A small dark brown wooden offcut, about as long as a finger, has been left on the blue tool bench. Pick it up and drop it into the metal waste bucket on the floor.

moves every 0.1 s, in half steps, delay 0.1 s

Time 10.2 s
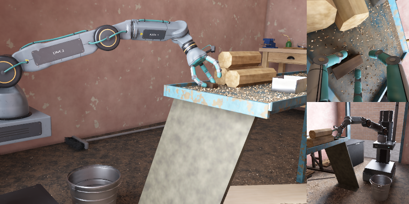C511 R562540571554576464472476407061t500462647i533519647m467519647e454501570

hold
hold
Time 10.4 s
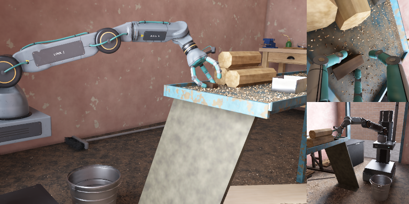C511 R562541572553577464472476407061t500462647i533519647m467519647e454503570

hold
Rt500512500i489493500m511494500
R498498500
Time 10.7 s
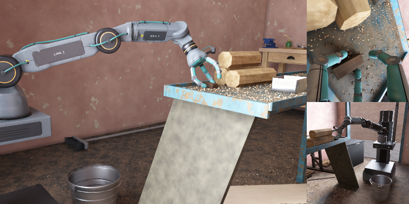C511 R562541572553577464472475407060t500462647i533519647m467519647e454503570

R498500500t500513500i488493500m511493500
R498500502t500503500i497499499m502498499
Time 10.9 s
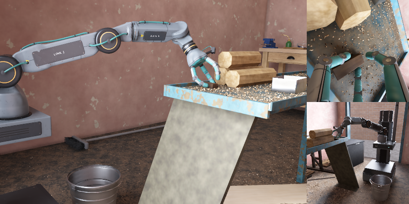C511 R562541572553577464472475407041t500472647i525514647m475515647e454503570

R496500502t500505498i493496497m506496497
R496498502t500507497i491495496m510494496
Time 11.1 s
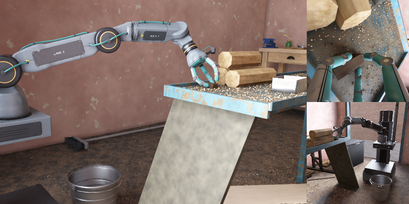C511 R562542572553577464472475407036t500474647i522513647m477514647e454503570

R496494500t500509496i489494495m511493495
R498486500502500498500t500508497i493496497m509492496
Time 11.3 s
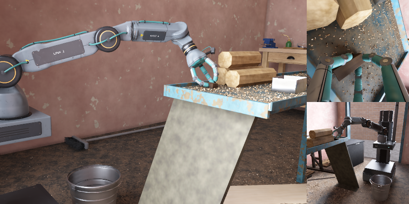C511 R562542572553577464472475407029t500476646i516509644m480514646e454502571

R498474500502500496500t500508497m507491496
R496462500m506490497
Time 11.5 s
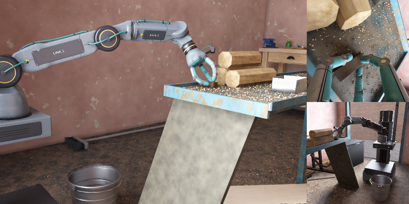C511 R562541572553577464472476407025t500477646i512507642m481515645e454501570

R492446502502500496500
R486434503502498494500
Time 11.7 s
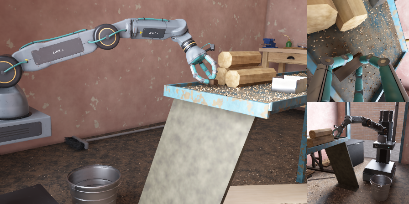C511 R561538572554576464472477407024t500477646i511507642m481515646e453499570

R480428507
R475430509m506489496
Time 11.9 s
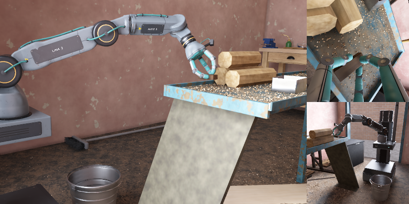C511 R561532572556575465472478407024t500477645i511507642m481515646e452496570

R473438511500498500500
R475452509500498500500
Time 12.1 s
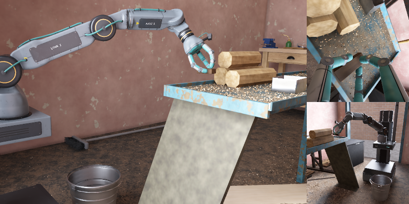C511 R559527573556575466472478407024t500477646i511507642m481514646e450491570

R482468507500498500500
hold
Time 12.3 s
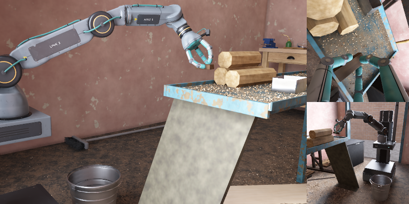C511 R557523574557575466473478406024t500477646i511507642m481514646e448488570

hold
Rm506488496
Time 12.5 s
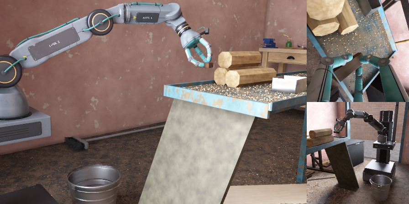C511 R556522574557575466473478406024t500477646i511507642m481514646e447486570

hold
R498496498
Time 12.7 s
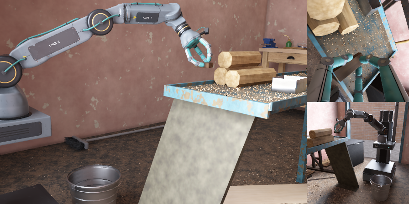C511 R556522575557575466473478406024t500477646i511507642m480514646e447486570

R490494503500498502500
R475490511500496504500
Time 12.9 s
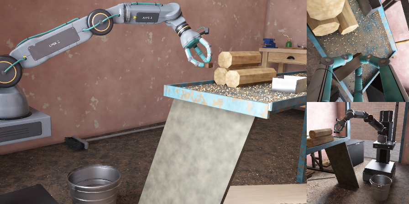C511 R556522575557575466473478406024t500476646i511507642m480513646e447486570

R455484522500492506500
R432476532502488508500
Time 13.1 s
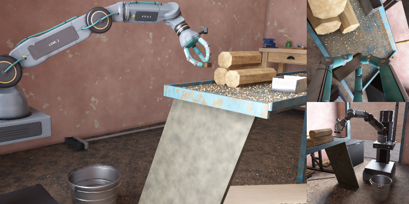C511 R554521576556576467475478406024t500476646i511507642m480513646e446484570

R414474539502484508500
R402472543502482508500
